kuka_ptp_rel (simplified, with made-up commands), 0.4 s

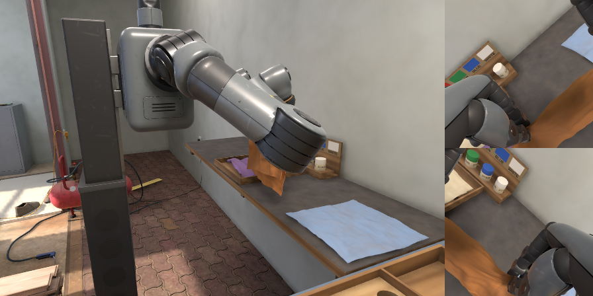R joints 26 57 -43 144 36 -94 67, 426 -123 1001, -17 -1 -99, 98 9 -17, 0, tips 16 35 123, 24 48 124, 6 47 123, -14 43 56. L joints 80 66 -93 143 47 -73 99, 426 52 999, -16 -1 -99, -98 9 16, 0, tips 17 -39 125, 24 -52 125, 6 -50 125, -14 -43 56. Torso joints 712. Base. Camera -77 -822 1218, 36 90 -25, 93 -38 -1

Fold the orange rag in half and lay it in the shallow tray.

R: PTP_REL {A1 -0.01, A2 -0.12, A3 0.20, A4 0.07, A5 0.33, A6 -0.39, A7 -0.05}
L: PTP_REL {A1 0.19, A2 -0.16, A3 0.15, A4 -0.03, A5 0.68, A6 -0.21, A7 -0.14}
